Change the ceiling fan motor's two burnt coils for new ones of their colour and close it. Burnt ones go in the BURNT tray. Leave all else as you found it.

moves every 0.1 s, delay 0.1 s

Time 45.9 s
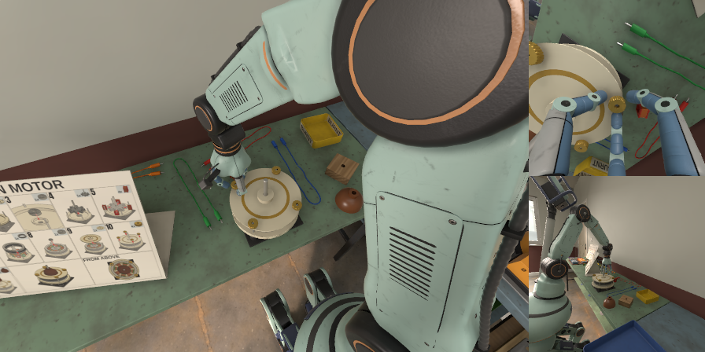C555 R484629334500600500463500593033t500475647i521512647m479512647e530514282 E475555

R500500500500557500500
R500500500500557500500
R500500500500556500500
R500500500500557499500
R500500500500557499500
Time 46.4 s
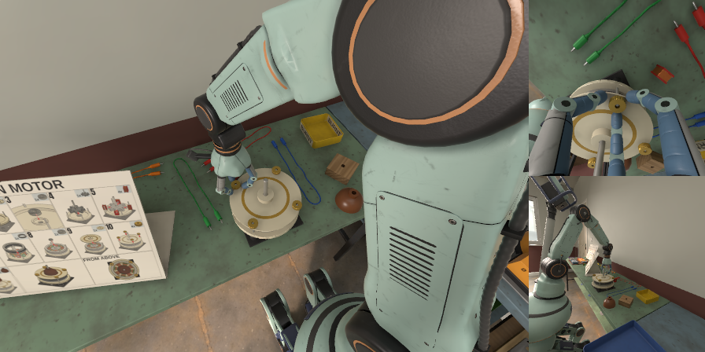C555 R484629334500600500565500576033t500475647i521512647m479512647e530514282 E475555

R500500500501557500500
R500500500501557500500
R500500500500556499500
R500500500500553499500
R500500500501533500500
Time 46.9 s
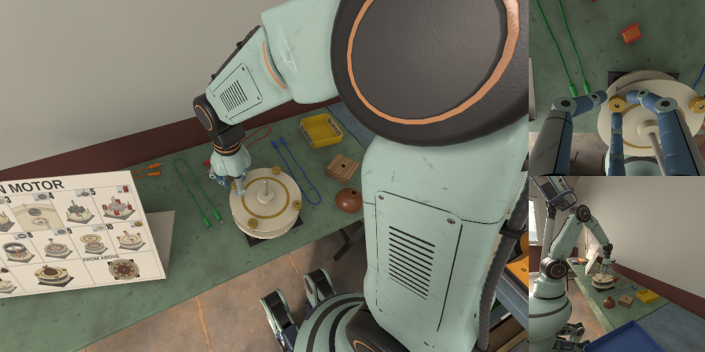C555 R484629334500600500598500480033t500475647i521512647m479512647e530514283 E475555

R500500500501512500500
hold
hold
Rt500506500i495497500m505498500
R500500500500499500500
Rt500506500m505497500
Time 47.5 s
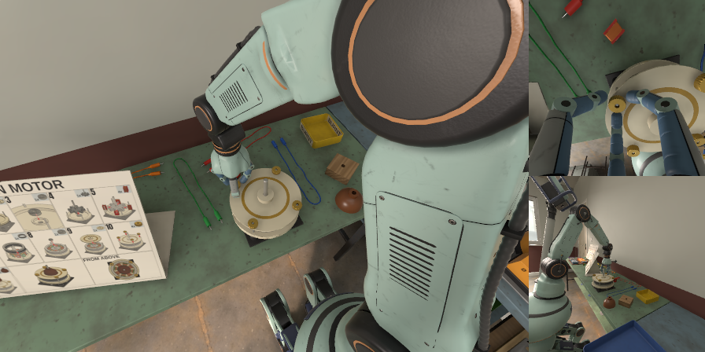C555 R484629334500600500592500461033t500475647i521512647m479512647e530514282 E475555

R500500500500499500500t500506500i495497500m505497500
R500500500500496500500t500501500i499500500m505497500
R500500500499489500500t500503498i496498498m503498498
R500500500499471500500t500508496i489494494m510494494
R500500500500453500500t500512494i486491492m513493492
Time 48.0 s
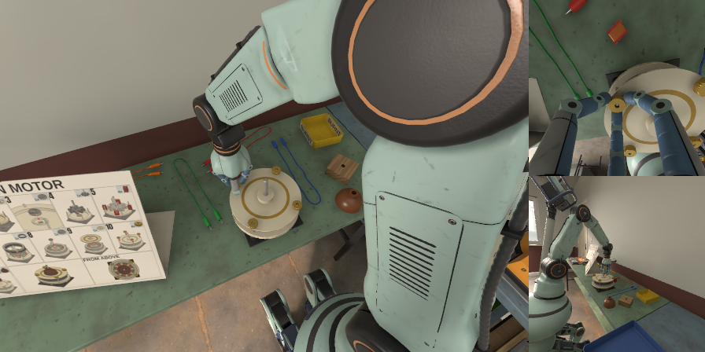C555 R484629335500600500595500469022t500481647i517510648m484509648e530514283 E475555

R500500499500445501500m514493493
R500499499499444501500t500513494i486490492m516493492
R500499500499444500500t500513494i484489491m517491491
R500499500500444500500t500514494i483489490m518491490
R500499500500443501500
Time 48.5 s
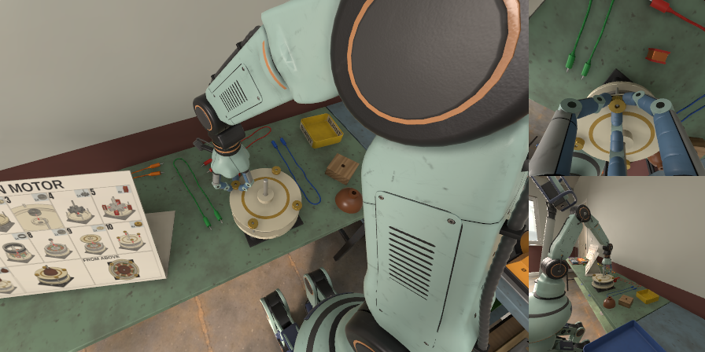C555 R484629334500600500579500562019t500483646i516509646m485509646e530514282 E475555

R500499500499444501500
R500499500500444500500
R500499500500444500500
R500499500499444500500
R500499500499445500500
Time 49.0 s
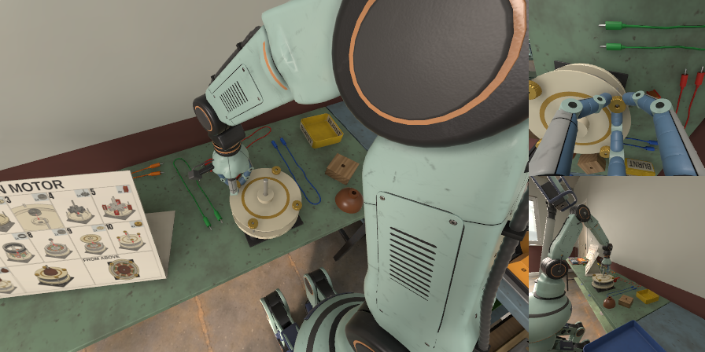C555 R484629334500600500483500599019t500483646i515509646m485509646e530514282 E475555

R500499500500444501500
R500499500500443501500
R499499500500444500500
R499499500500444500500
R499499500499443500500
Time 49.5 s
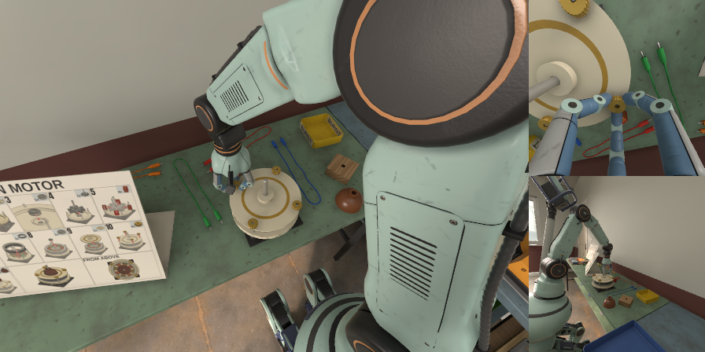C555 R484629334500600500406500534019t500483647i515509646m485509646e530514282 E475555

R499499500499444500500
R499499500500444500500
R500499500500444501500
R500499499499444501500
R499499499500443500500
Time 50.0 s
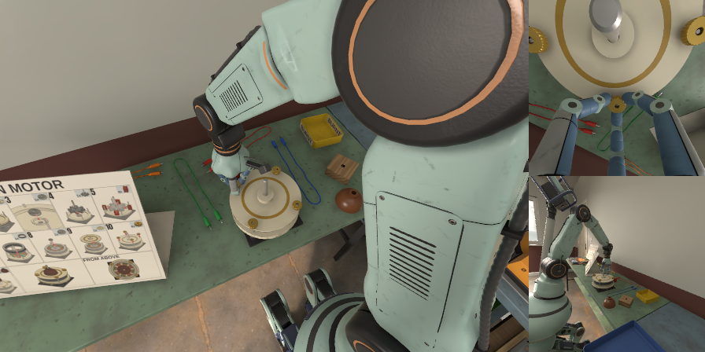C555 R484629335500600500425500434019t500483647i516508646m485509646e530514282 E475555

R499499499500444500500
R500499499500443500500
R500499500499444500500
R500499499499447500500
R500499499500468500500
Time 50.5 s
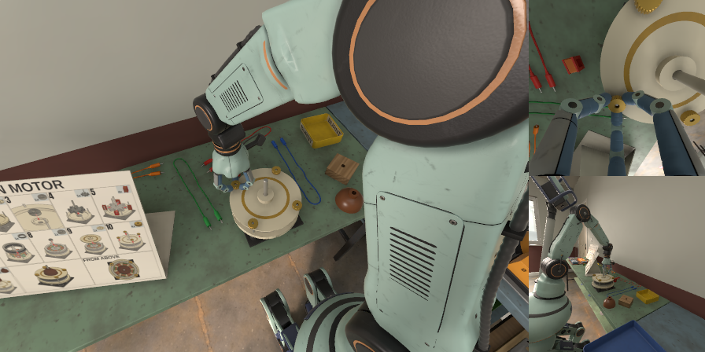C555 R484629335500600500522500402019t500483647i516508646m485509646e530514282 E475555

R500499499500489500500t500514493i483491491
hold
hold
Rt500511495i487493493m513493493
R500500499500505500500t500504499i495498498m505497498
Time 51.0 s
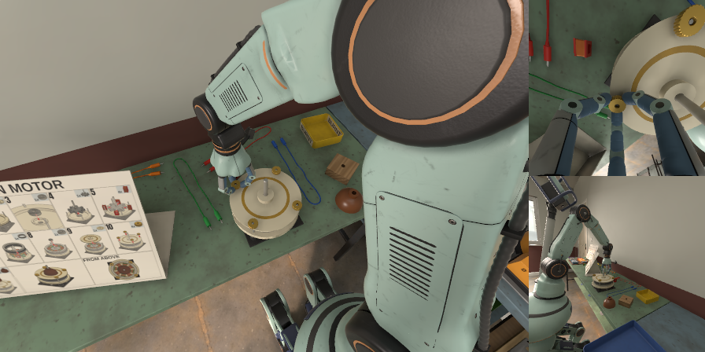C555 R484629334500600500549500413019t500483647i516508647m485509646e530514282 E475555

R500500499500525500500t500499500i501500500m499500500
R500500499500546500500t500497500i502502500m497501500
R500500500500555500500t500495500i503503500m495502500
R500500500500556500500t500494499i504504499m494503499
R500500500500557499500i503503500m496502500
